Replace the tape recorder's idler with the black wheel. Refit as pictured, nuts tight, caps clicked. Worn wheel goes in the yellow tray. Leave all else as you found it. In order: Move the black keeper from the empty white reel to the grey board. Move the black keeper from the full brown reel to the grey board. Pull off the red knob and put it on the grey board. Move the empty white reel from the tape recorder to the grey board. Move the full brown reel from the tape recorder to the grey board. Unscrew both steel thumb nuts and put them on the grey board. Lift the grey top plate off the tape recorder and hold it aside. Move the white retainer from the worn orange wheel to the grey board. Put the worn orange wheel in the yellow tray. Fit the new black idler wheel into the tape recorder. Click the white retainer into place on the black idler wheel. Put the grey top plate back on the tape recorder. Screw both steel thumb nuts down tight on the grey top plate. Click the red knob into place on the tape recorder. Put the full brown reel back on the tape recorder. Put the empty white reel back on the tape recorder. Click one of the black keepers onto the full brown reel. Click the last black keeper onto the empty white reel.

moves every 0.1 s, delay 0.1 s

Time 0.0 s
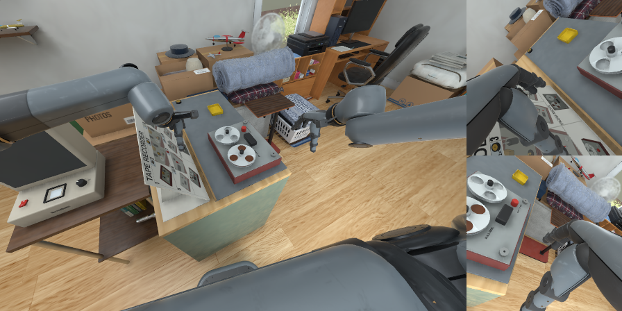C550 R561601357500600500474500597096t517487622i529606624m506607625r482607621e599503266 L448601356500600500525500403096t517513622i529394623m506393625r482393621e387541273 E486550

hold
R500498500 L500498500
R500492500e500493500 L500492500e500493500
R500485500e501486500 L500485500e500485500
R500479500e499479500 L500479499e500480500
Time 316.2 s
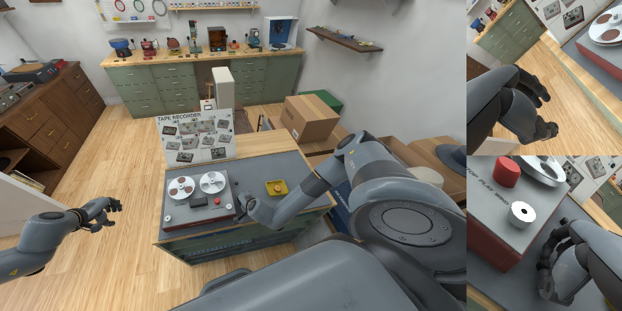C548 R509688330499600500470500595004t517531607i525559609m506544572r487540564e579577321 L383653305499600500516500401035t517479624i526427625m506428624r485428621e372541220 E481549

R500499500m500500497r500500497e498497502
R500493500t503514494m500500497r500500497e499493503
R499484500i499485491m500500497r500500497
R497473501
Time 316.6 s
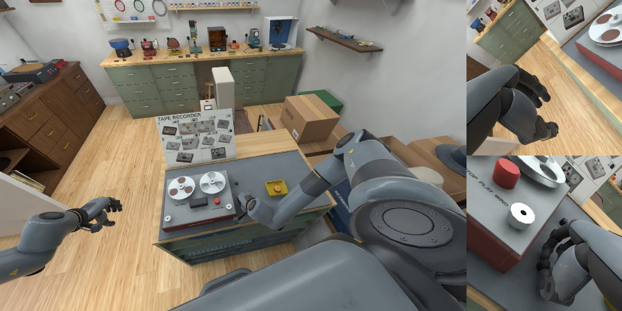C548 R508686330499600500470500595004t516531607i525559609m506544569r487540560e579574321 L383653305499600500516500401035t517479624i526427625m506428624r485428621e372541220 E481549

R493464502m500500497r500501498
R484459503e501476506
R475457506e492476510
R467461508m500501498r500501499e484481512
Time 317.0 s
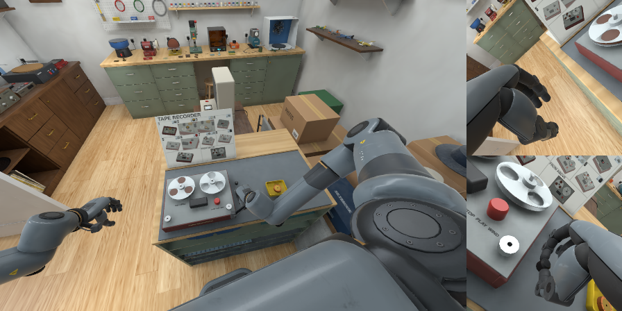C548 R503669331499600500470500595004t516531607i525558609m506544565r487541558e579564324 L383653305499600500516500401035t517479624i526427625m506428624r485428621e371541220 E481549

R461467509e478487513
R456473510e471492514
R453477511e466494514
R452482511e463498512
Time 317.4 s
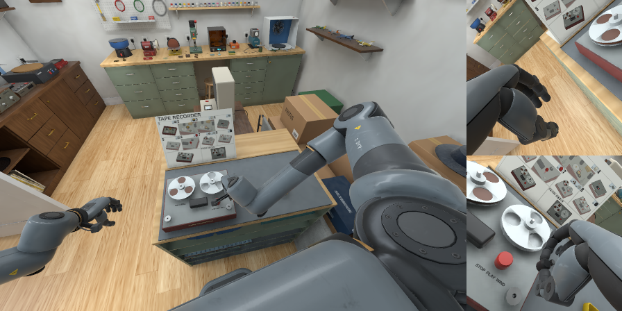C548 R485656335499600500470500595005t516531607i525558609m506545564r487542557e567560329 L383653305499600500516500401035t517479624i526427625m506428624r485428621e372541220 E481549

R451486512e460499510
R450490512e459502507
R449494512e458505504
R449499512e456507501
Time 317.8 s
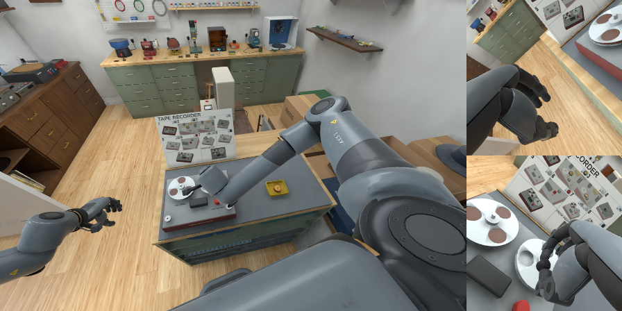C548 R464651340500600499470500595005t516531607i525558609m506545564r487542557e549562332 L383653305499600500516500401035t517479624i526427625m506428624r485428621e372542220 E481549

R449503512e455508498
R452510511
R457516510
R470520507
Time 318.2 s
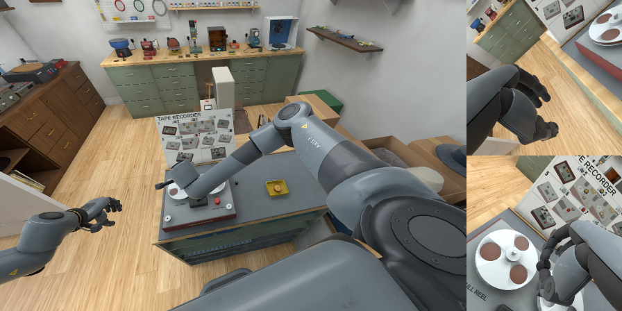C548 R442653345500600499470501595005t516531607i525558609m506545564r487542557e529567329 L383652305499600500516500401035t517479624i526427625m506428624r485428621e372541220 E481549

R485520504
R496513502
R500505501
hold
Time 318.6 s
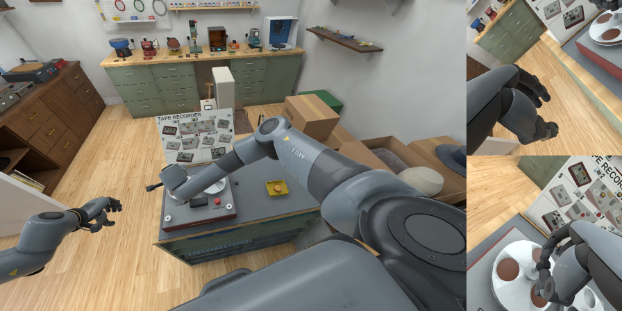C548 R435660346500600499470500595005t516531607i525558609m506545564r487542557e525571327 L383652305499600500516500401035t517479624i526427625m506428624r485428621e372541220 E481549

hold
R500504500
R500507500e497500499
R500508500e497501498
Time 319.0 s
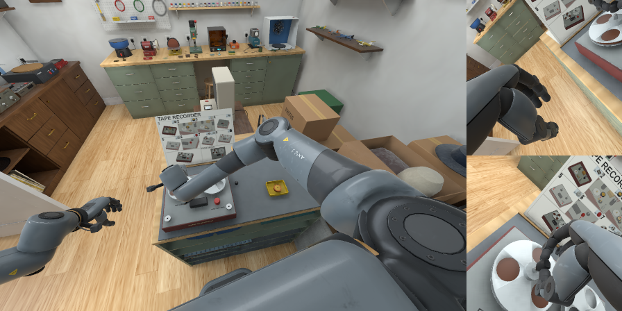C548 R435661346499600500470500595005t516531607i525558609m506545564r487542557e524572327 L383652305499600500516500401035t517479624i526427625m506428624r485428621e372541220 E481549

R500507501
R500507499
R500506500
R500504500
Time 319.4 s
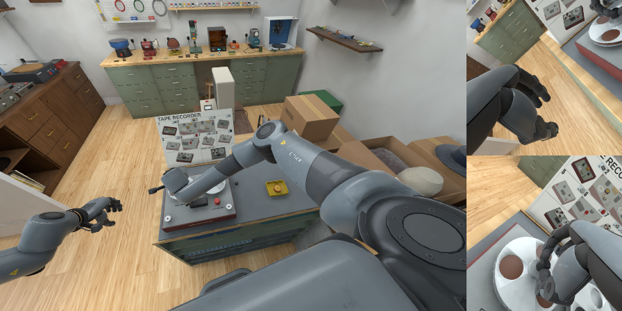C548 R435665346499600500470500595005t516531607i525558609m506545564r487542557e523574326 L383653305499600500516500401035t517479624i526427625m506428624r485428621e372541220 E481549

hold
hold
R501502500t504517492i499483489r500501499
R501504500t505519491i499482487
R501505500i499481487
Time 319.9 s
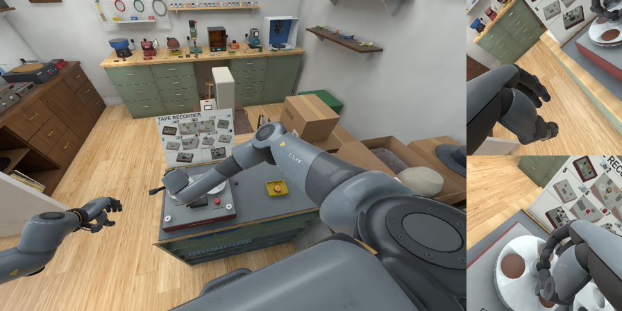C548 R435665346499600500470500595005t516531607i525558609m506545564r486543557e523575325 L383653305499600500516500401035t517479624i526427625m506428624r485428621e372541220 E481549

R500507500
R500508500
R501509500
hold
